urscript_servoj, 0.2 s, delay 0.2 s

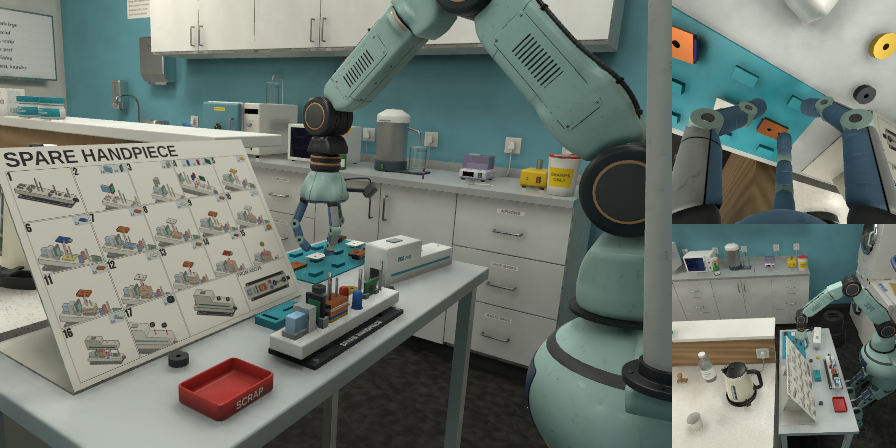R joints 5 29 97 2 47 -96, 505 -41 56, 0 2 -100, 0 100 2, 42, tips 0 -29 147, 25 14 147, -25 15 147. Torso joints 278. Base. Camera -75 800 327, 53 -82 -22, -83 -55 4
servoj([0.0879, 0.5085, 1.6844, 0.0387, 0.8201, -1.6802])
rq_move(180)
set_thumb([0.000, -0.029, 0.147])
set_index([0.025, 0.014, 0.147])
set_middle([-0.025, 0.015, 0.147])
set_torso([0.278])
set_base([0.000, 0.000, 0.0000])

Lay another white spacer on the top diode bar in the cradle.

servoj([0.1752, 0.6468, 1.4768, 0.0298, 0.8814, -1.7583])
